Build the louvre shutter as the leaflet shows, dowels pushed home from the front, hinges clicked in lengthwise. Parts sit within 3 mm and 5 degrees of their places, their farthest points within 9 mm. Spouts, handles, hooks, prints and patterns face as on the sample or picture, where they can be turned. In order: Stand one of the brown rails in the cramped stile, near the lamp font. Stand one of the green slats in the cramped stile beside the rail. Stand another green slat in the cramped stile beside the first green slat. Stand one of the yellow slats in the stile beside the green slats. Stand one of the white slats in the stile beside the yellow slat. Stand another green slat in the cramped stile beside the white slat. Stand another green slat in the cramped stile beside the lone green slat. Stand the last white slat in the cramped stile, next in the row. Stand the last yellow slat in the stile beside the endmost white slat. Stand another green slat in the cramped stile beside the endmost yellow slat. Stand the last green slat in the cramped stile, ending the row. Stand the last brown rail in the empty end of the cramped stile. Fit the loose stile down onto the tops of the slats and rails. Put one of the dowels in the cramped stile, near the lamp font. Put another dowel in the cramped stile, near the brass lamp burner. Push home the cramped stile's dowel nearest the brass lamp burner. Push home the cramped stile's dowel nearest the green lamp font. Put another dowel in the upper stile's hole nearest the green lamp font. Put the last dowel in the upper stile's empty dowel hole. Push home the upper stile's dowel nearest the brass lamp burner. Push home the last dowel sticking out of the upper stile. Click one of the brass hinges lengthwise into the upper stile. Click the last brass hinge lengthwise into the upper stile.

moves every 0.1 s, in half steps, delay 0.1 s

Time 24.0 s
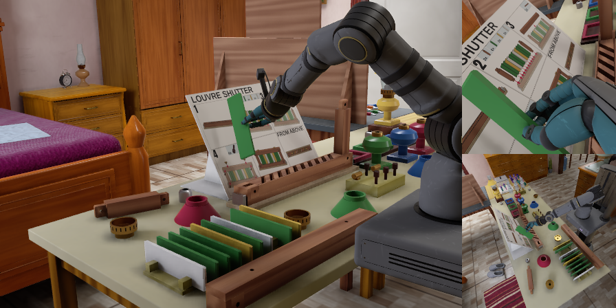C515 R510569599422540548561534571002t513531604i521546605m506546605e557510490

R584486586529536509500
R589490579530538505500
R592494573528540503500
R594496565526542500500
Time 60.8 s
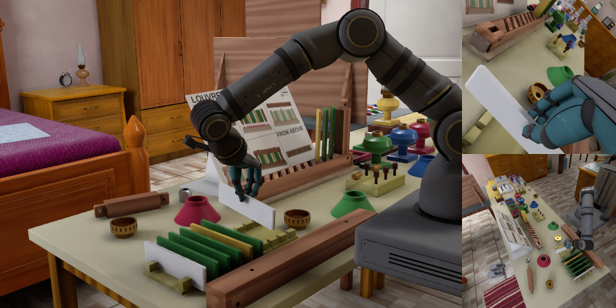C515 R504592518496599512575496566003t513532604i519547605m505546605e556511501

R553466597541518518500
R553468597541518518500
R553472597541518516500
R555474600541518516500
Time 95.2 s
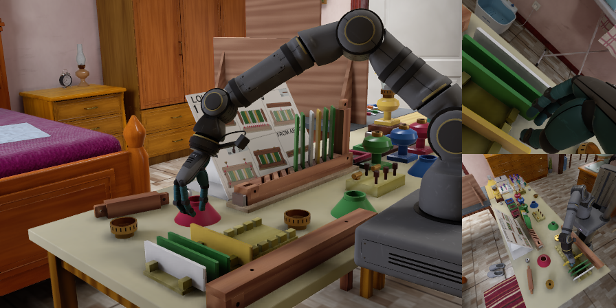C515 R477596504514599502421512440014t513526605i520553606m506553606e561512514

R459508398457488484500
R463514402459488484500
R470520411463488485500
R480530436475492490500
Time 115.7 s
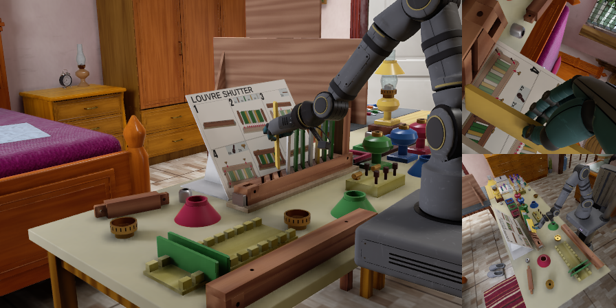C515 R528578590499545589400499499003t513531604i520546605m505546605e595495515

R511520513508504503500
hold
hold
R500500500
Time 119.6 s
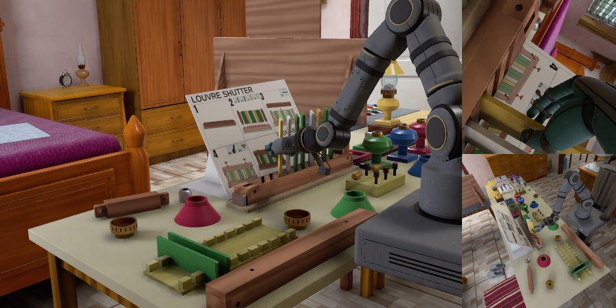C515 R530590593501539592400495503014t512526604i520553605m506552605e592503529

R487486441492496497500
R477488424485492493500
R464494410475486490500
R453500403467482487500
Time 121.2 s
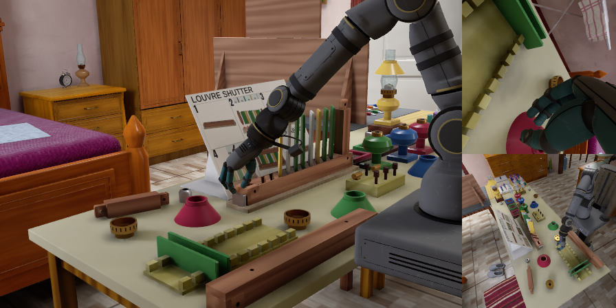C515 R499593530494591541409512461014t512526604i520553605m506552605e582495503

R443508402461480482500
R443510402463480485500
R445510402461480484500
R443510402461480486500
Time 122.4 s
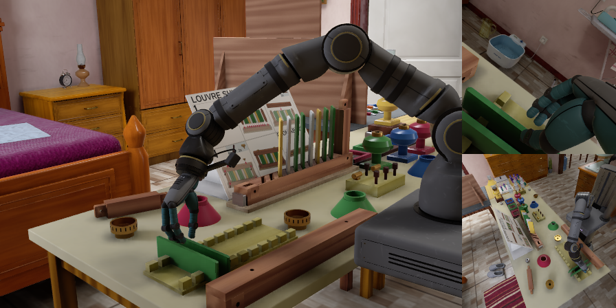C515 R473601484515598485428500430014t512526604i520553605m506552605e553518506

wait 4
R502498502
hold
hold
R502508502
R502518502
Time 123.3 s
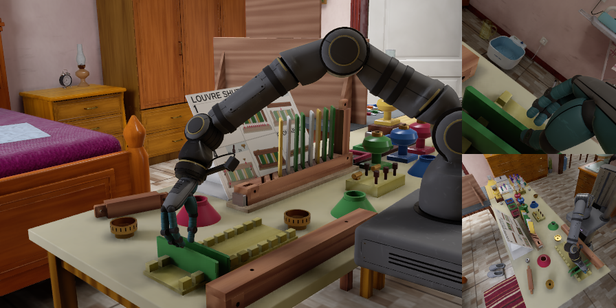C515 R473603484514598485428500430014t512526604i520553605m506552605e552519506

R502526502e492512497
R502528502
R502520502
hold
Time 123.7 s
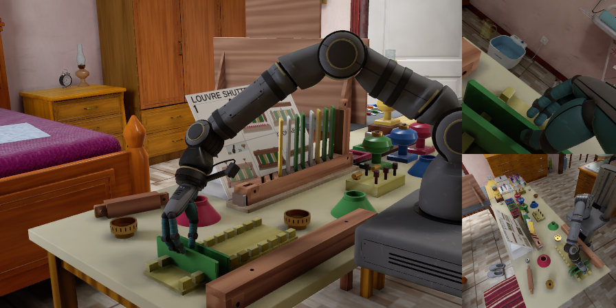C515 R473606484515598485428500430014t512526604i520553605m506552605e550521506

hold
Rt500502500i500497500m500497500
Rt500505500i500495500m500494500
Ri500494500
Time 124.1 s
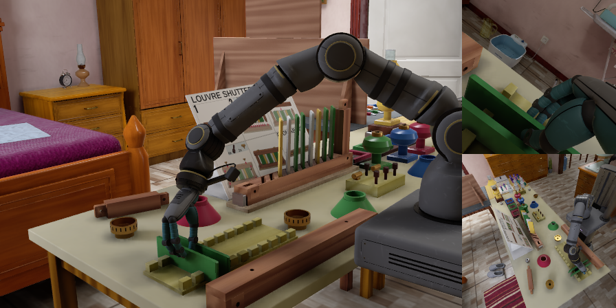C515 R474608484515598485428500430012t513527604i520552606m506551606e550522506

Rt500504500i500494500m500494500
Rt500504500i500494500m500494500
Rt500501500m500498499
Rt501505498i499498498m499498498
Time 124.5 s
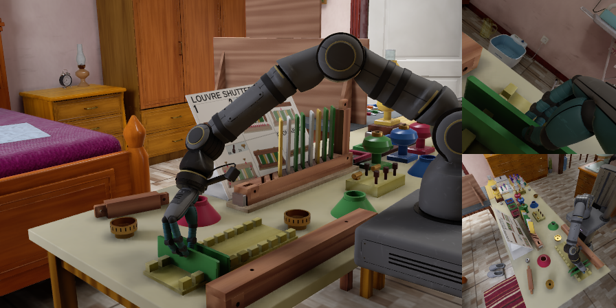C515 R473608484514598485428500430004t512529605i520546606m506546607e550522506

Rt501510496i499497498m499496497
Rt501513495i499497497
Ri499496498
Rt501510497i499495498m500494498
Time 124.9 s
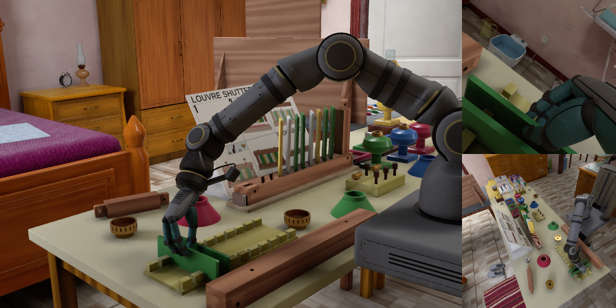C515 R474608484515598485428500430003t513531604i520546605m505546605e550522506

Rm500494497
hold
hold
R502478502
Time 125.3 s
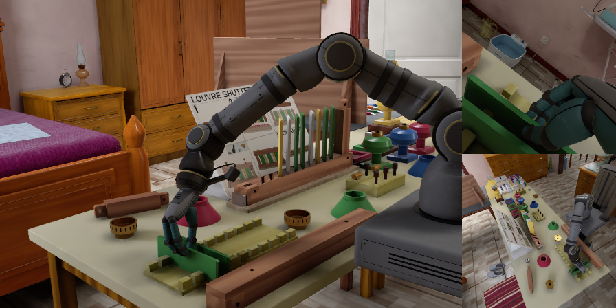C515 R473608484514598485428500430003t513531604i520546605m506546605e550522506

R502454504
R501426510504502502500
R500412522508504503500
R500408548517508508500
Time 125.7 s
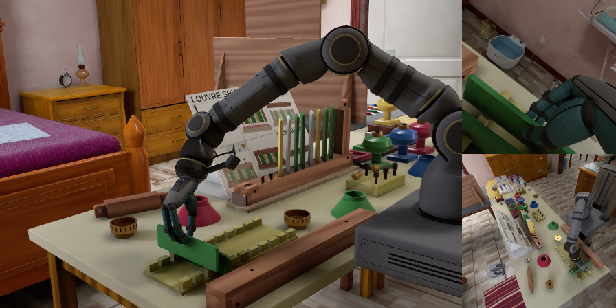C515 R473600485514598486428500431003t513531604i520546605m506546605e552518506

R499410574525510510500
R505418595533514513500
R510426603537516515500
R518438606541518518500
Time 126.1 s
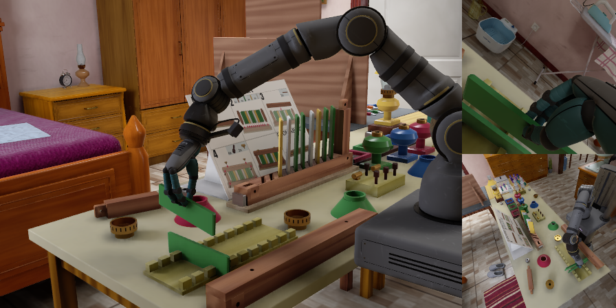C515 R473585497507600500423506436003t513531604i520546605m506546605e559510504

R526448607541518518500
R534458604541518516500
R539466600541518516500
R545476597543516516500
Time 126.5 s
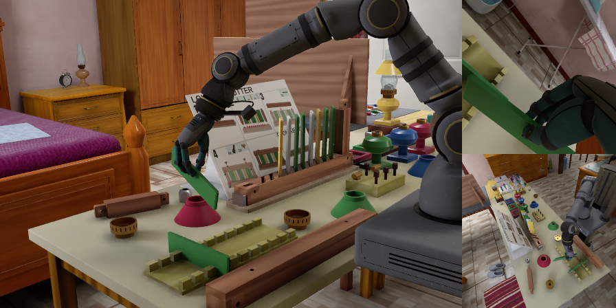C515 R478576516498597524416512447003t513531604i520546605m506546605e569501502

R551484595543516516500
R556492594543516516500
R560498592541518518500
R564502590541518518500
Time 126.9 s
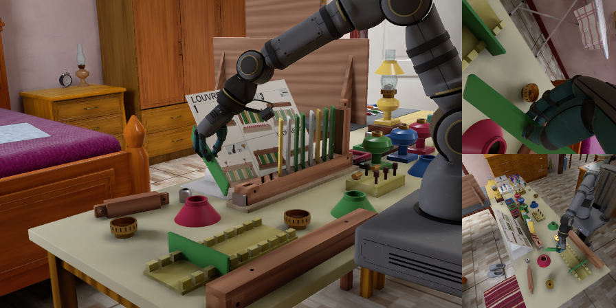C515 R486574533493588548410515459003t513531604i520546605m506546605e578496499

R566508589541518516500
R566512587541518516500
R564514584541516516500
R566514585539516518500e484504452
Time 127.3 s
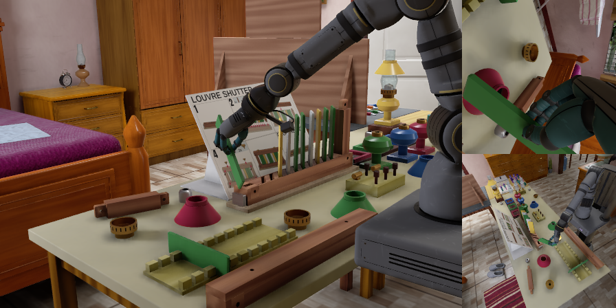C515 R498575549491573568405514473003t513531604i520546605m506546605e584493496

R568512589541518516500e472510457
R570512593543520516500
R570512593543520516500
R568512593543518516500
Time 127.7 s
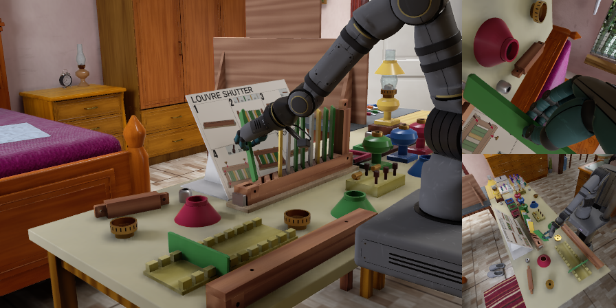C515 R509576564492554584402509485003t513531604i520546605m506546605e581494489

R564510592543518518500t502511496
R558510588541516516500
R551512581537516515500
R539518560527512511500
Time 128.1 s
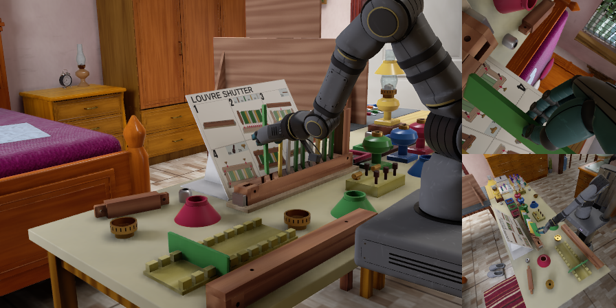C515 R520577580497531595400501497002t513531604i520546605m506546605e568501488

R523524538517508508500
R510520519
hold
hold
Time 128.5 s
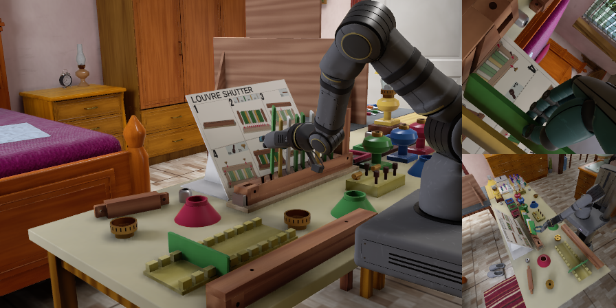C515 R525581587501521598400497501002t513531604i520546605m506546605e558509490

hold
R500502502
R500506504500500498500
R498512504502502498500
R498518502
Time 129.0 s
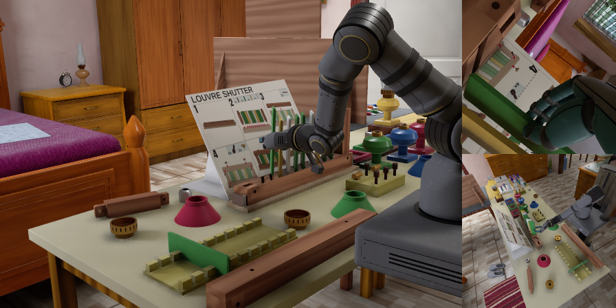C515 R525581587501521598400498501002t513531604i520546605m506546605e557510490

R498524500502502498500
R498530498
R498534500502500498500
R500536500
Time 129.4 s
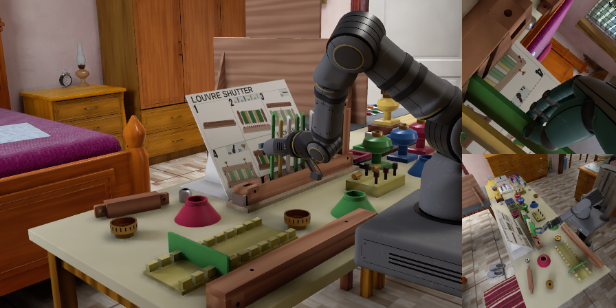C515 R524586587502519598400499502002t513531604i520546605m506546605e554513490

R502526500
R502514500
hold
hold
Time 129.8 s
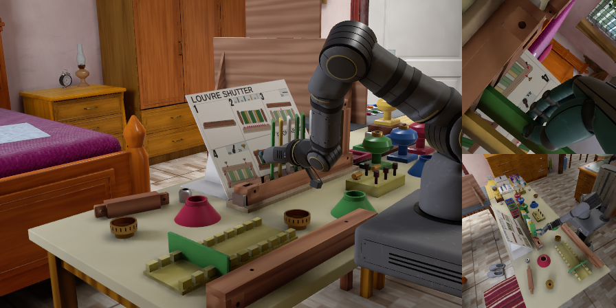C515 R524590587502519598400499502002t513531604i520546605m506546605e550518491

hold
Rt500505498i499497499m499497499
Rt500499500i500499500m500499500
Ri500501500m500501500
Rt500499500i500502500m500502500
Rt500498500i500503500m500503500
Rt500497500i500503500m500503500
Ri500503500m500503500
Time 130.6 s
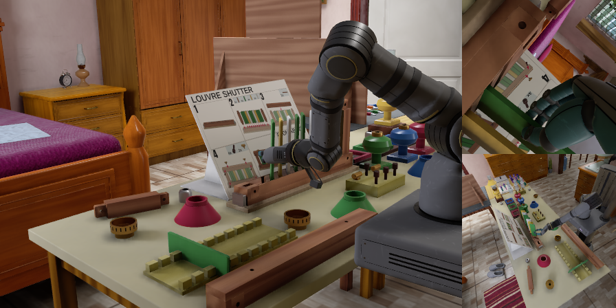C515 R524590587502519598400499502007t513529604i520548605m506548606e550518491

Rt500499500i500503500m500504500
hold
Rm500501500
hold
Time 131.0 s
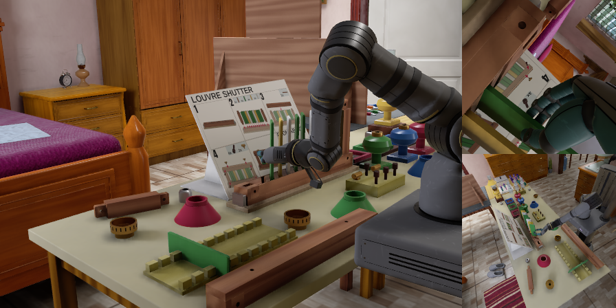C515 R524590587502519598400499502013t513527604i521552605m506552606e550518491

hold
R499498492
R498496474498500500500
R486494455494498497500
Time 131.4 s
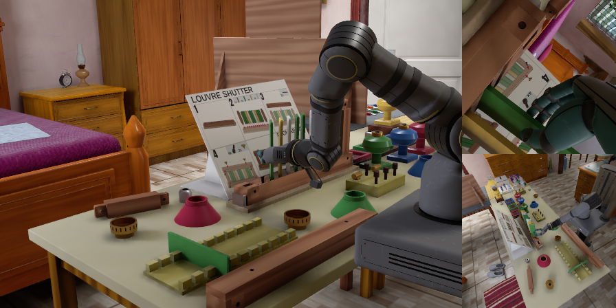C515 R524590586502519598400499502013t513527604i521552605m506552606e550518491

R469492443486496495500
R447494441477492490500
R429498443467490487500
R419502444459486484500
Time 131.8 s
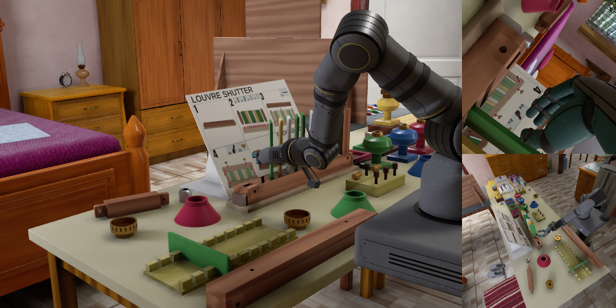C515 R519589578501525597400502500013t513527604i521552605m506552606e555512486

R417502444457486484500
R421502444457486484500
R425502443457486482500
R429502441457486482500
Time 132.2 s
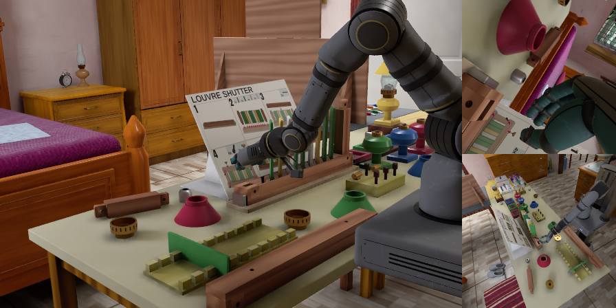C515 R505590567497548588401510491013t513527604i521552605m506552606e562505486

R433502440457486482500
R440504438457486484500
R444504436457486484500
R448502435457486484500
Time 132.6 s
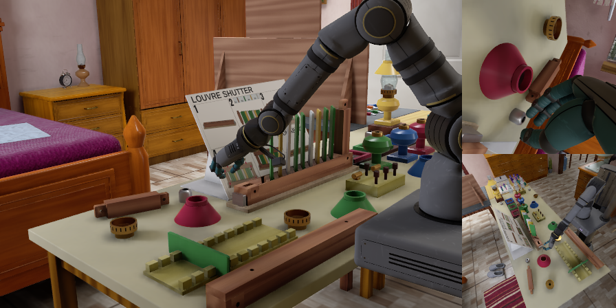C515 R493592556497568573404517480013t513527604i521552605m506552606e566502494

R450500433457486484500
R456500432457484484500
R460504430457484486500
R465504426455484486500
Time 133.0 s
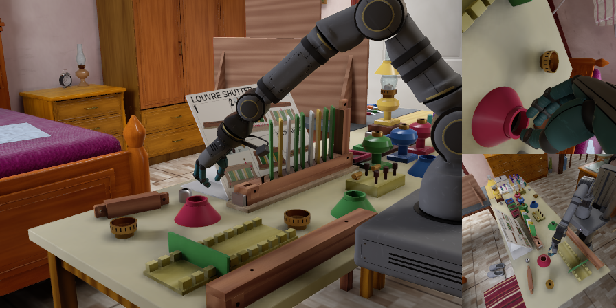C515 R484593544499584554407520468013t513527604i521552605m506552606e568503506

R469506423455486484500
R473506421455486484500
R477508420457486484500
R481508420457486484500
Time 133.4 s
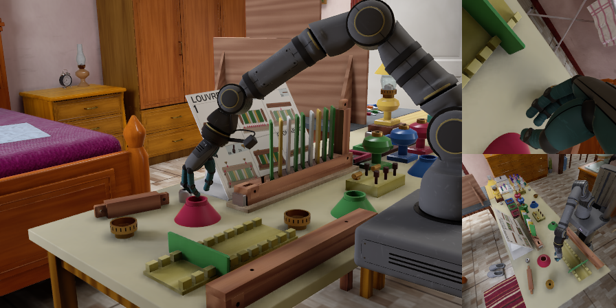C515 R479594531504595531413518455013t513527604i521552605m506552606e566508514

R488506418457486484500
R492506417457486484500
R496506413457486484500
R500508412457486484500
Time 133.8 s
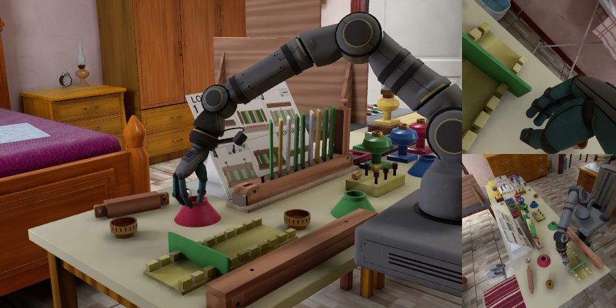C515 R476595515512599507418513444013t513527604i521552605m506552606e561514518

R504508410457486484500
R508512412459486484500
R512516417461488484500
R512524433469490487500
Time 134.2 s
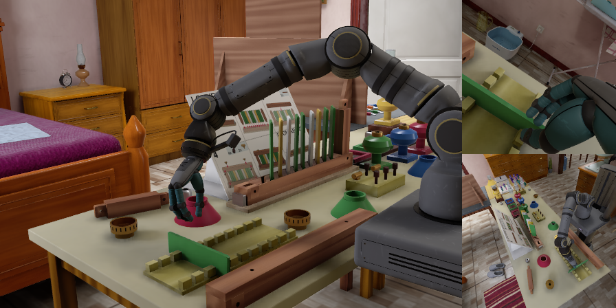C515 R477597499522596483425506435013t513527604i521552605m506552606e557521520

R510532457481494492500
R506532478490496497500
hold
R500508498498500500500
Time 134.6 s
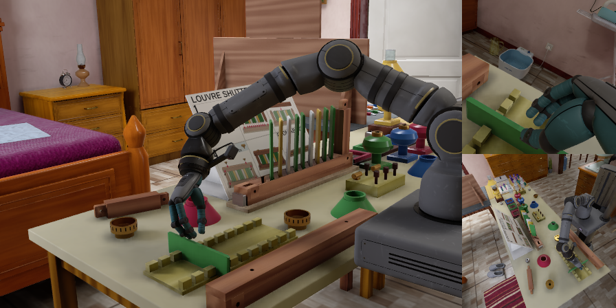C515 R478602489528592471428500431013t513527604i521552605m506552606e553527521

hold
hold
R502498502
R502502502
R502512502
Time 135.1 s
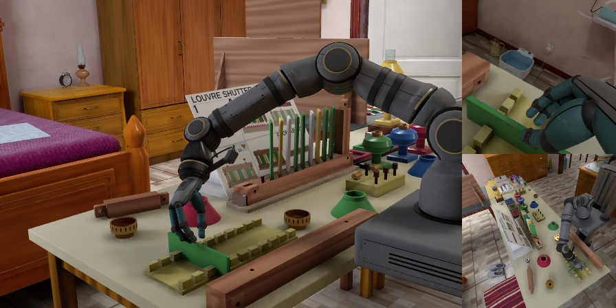C515 R478603489528591470428500431013t513527604i521552605m506552606e553528522

R502522502
R502530502
R502526502
R502516502
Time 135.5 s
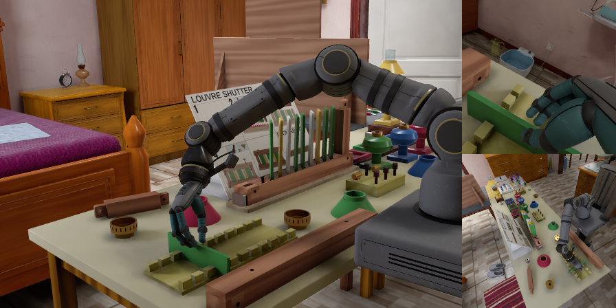C515 R478606489528591471428500431013t513527604i521552605m506552606e552530522

hold
hold
Rt500504501i499494500m499494500
hold
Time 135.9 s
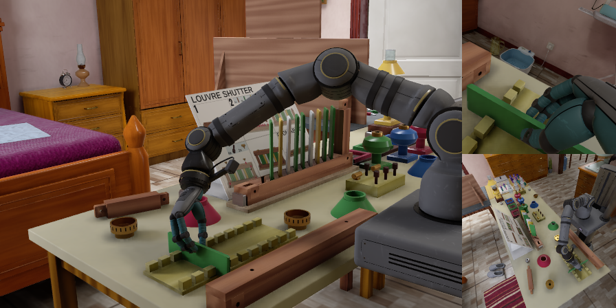C515 R478608489528591471428500431013t513527604i521552605m506552606e552531522

Rt500505500i500494500m500494500
Rt500506499i500494499m500494499
Rt500504499i500498499m500498499
Rt500508498i499497499m500497498
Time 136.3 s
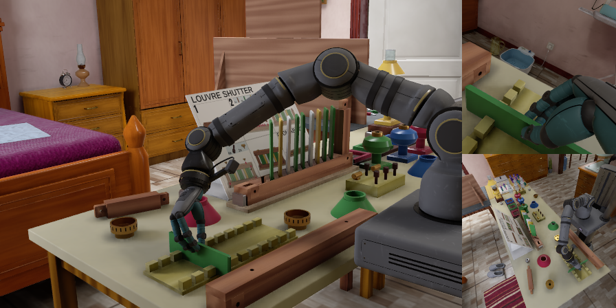C515 R478608489528591471428500431004t513530605i520546606m506546606e552531522

Rt501513496i499496498m499496497
Rt501513495i499495498m499495497
Rt501513496i499494498m499493497
Rt501512496
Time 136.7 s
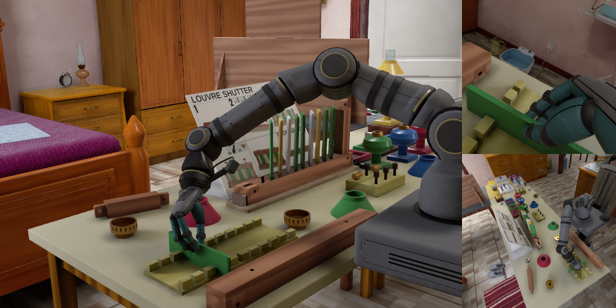C515 R478608489528591471428500431002t513532605i520547605m505547605e552531522

R500488502i498493498
R500468502
R499444506502500502500
R499426514506502503500
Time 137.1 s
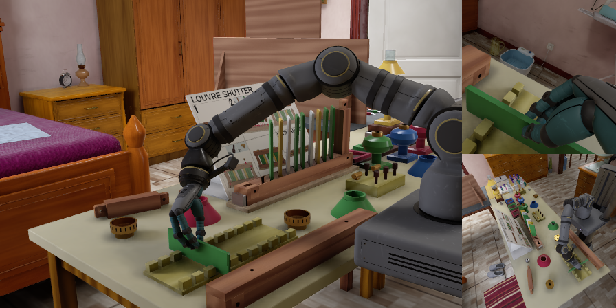C515 R478605489528591471428500431002t513531605i520546606m505546606e552530522

R495424536512506505500
R488432561521510508500
R486446587531514513500
R487456599539516516500
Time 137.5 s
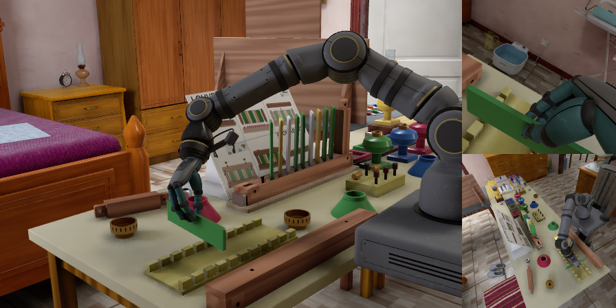C515 R477593496524594478425503434002t513531605i520546606m505546606e556523521

R490460604541516518500
R494464602541518518500
R500466602541518518500
R507470599541518516500
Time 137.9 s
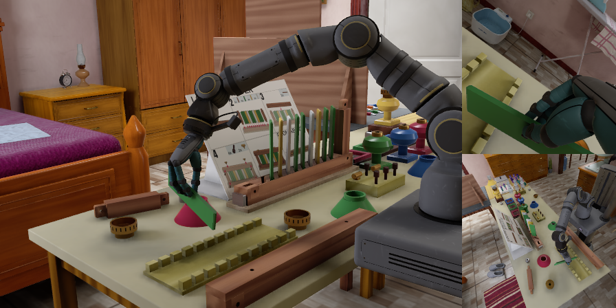C515 R475587514513599499418510443002t513531605i520546606m505546606e561515519

R513472596541516516500
R518474592541516516500
R524476591541518518500
R530478589543518518500
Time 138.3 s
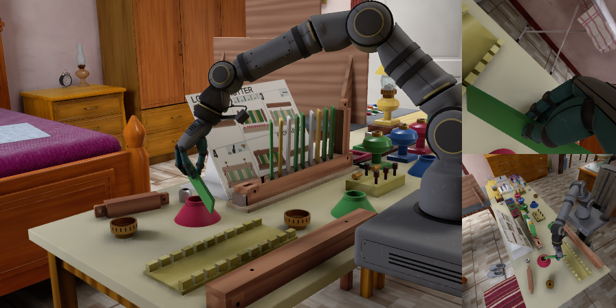C515 R477582532505597522412514455002t513531605i520546606m505546606e567508517

R536480588543518518500
R540482584541516516500
R545486581541518516500
R551490579541518516500
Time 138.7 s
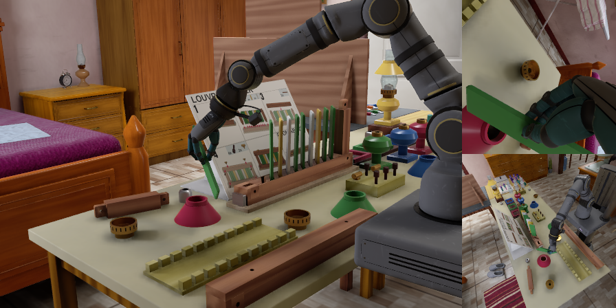C515 R483579547498589545406514468002t513531605i520546606m505546606e573502512

R555492575541518516500
R560494572539516516500
R562496566537516515500
R566498562537514515500
